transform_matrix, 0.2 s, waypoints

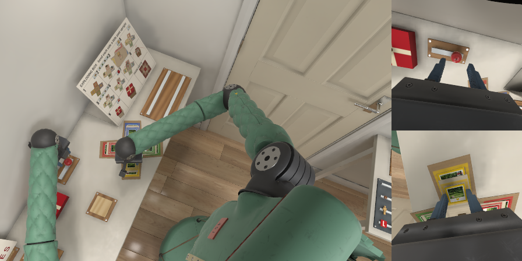R 569 -179 820, 0 0 -100, 85 53 0, 43. L 807 -40 889, 0 0 -100, 14 -99 0, 52. Base. Camera 270 60 2076, 9 -39 -92, -87 -48 12
right matrix: -0.534 0.846 0.004 0.569 0.846 0.534 -0.001 -0.179 -0.003 0.003 -1.000 0.820; gripper: 0.043
left matrix: 0.991 0.137 0.002 0.807 0.137 -0.991 0.001 -0.040 0.002 -0.001 -1.000 0.889; gripper: 0.052
base: 0.000 0.000 0.000

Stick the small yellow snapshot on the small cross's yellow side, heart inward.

right matrix: -0.533 0.846 0.005 0.569 0.846 0.533 -0.001 -0.179 -0.003 0.003 -1.000 0.817; gripper: 0.040
base: 0.000 0.000 -0.001
